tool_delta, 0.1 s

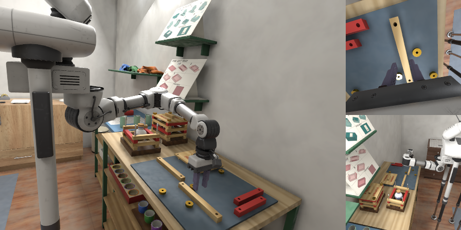R 141 407 658, 0 100 0, -84 0 -54, 34. Base. Camera 490, 2 21 98, 100 -9 0

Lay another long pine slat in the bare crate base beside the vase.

R499500502500500500500 B500500500
